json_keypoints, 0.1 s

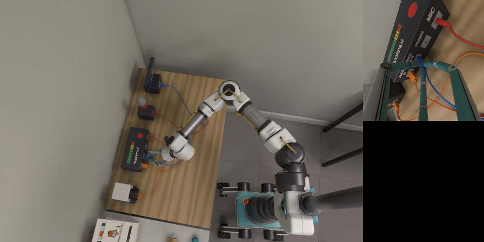R 700 -253 49, 69 -2 -72, -72 14 -68, 10, tips 0 -18 199, 8 3 199, -7 3 201. Camera 454 58 1619, 5 -32 -95, -100 -4 -4
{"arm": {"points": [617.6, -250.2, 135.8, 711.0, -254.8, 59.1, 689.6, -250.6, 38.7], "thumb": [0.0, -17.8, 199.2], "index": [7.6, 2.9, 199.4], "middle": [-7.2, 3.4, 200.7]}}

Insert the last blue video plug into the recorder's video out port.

{"arm": {"points": [615.8, -250.3, 134.5, 708.4, -254.7, 57.1, 688.6, -250.8, 38.1], "thumb": [0.0, -18.0, 199.2], "index": [3.8, 4.0, 198.3], "middle": [-3.1, 5.5, 199.5]}}
